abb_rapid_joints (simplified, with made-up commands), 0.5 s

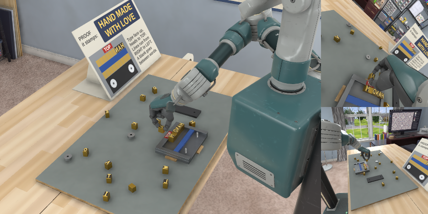R joints 96 34 -111 130 -137 75 -87, 446 -5 87, 3 -4 -100, 97 23 2, 6, tips 15 32 124, 16 61 125, 7 45 64, -10 42 58, -21 41 52. Torso joints 751. Camera -283 707 885, 59 -57 -58, -70 -72 0
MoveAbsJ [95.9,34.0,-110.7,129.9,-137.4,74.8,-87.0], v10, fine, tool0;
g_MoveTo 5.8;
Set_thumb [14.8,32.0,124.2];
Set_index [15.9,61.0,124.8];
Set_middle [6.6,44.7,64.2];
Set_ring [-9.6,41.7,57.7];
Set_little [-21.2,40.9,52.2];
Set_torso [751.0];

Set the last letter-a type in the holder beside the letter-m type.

MoveAbsJ [93.2,34.3,-113.2,134.2,-142.5,75.6,-85.6], v80, fine, tool0;
g_MoveTo 0.0;
Set_thumb [16.0,38.1,122.2];
Set_index [15.8,56.3,123.8];
Set_middle [6.6,44.7,64.3];
Set_ring [-9.7,41.5,57.8];
Set_little [-20.8,40.9,52.1];
